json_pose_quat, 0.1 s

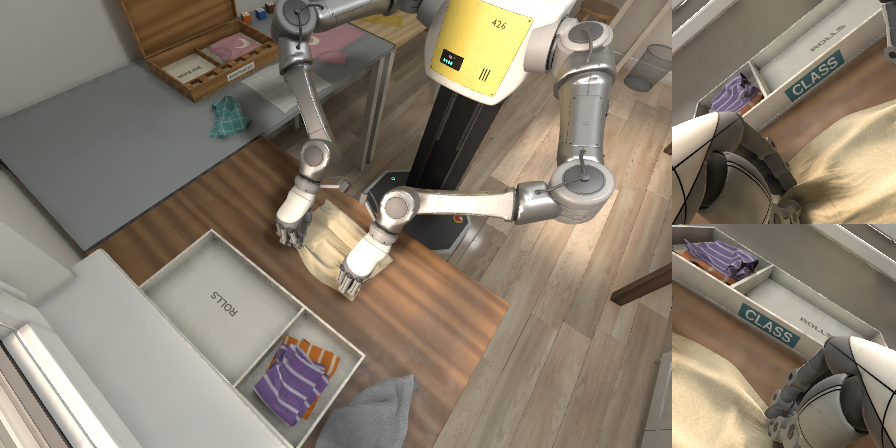R 764 -68 16, 5 10 -99, 100 -1 5, 0, tips 18 48 132, 26 59 136, 7 58 135, -11 53 131. L 754 104 14, 2 0 -100, -100 0 -2, 13, tips 17 -41 130, 24 -67 133, 7 -74 134, -11 -74 131. Base. Camera 1082 261 774, -46 -31 -83, -63 77 6
{"right": {"position": [0.764, -0.068, 0.016], "rotation": [0.018, -0.707, -0.705, -0.055], "gripper": 0.000, "thumb": [0.018, 0.048, 0.132], "index": [0.026, 0.059, 0.136], "middle": [0.007, 0.058, 0.135], "ring": [-0.011, 0.053, 0.131]}, "left": {"position": [0.754, 0.104, 0.014], "rotation": [0.007, -0.705, 0.709, -0.008], "gripper": 0.013, "thumb": [0.017, -0.041, 0.130], "index": [0.024, -0.067, 0.133], "middle": [0.007, -0.074, 0.134], "ring": [-0.011, -0.074, 0.131]}, "base": [0.000, 0.000, 0.000]}

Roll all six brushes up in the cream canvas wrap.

{"right": {"thumb": [0.020, 0.067, 0.123], "index": [0.022, 0.044, 0.130], "middle": [0.006, 0.052, 0.132]}, "left": {"position": [0.752, 0.104, 0.015], "rotation": [0.007, -0.705, 0.709, -0.009], "gripper": 0.004, "thumb": [0.016, -0.046, 0.129], "index": [0.024, -0.062, 0.132], "middle": [0.007, -0.069, 0.134], "ring": [-0.011, -0.068, 0.131]}}
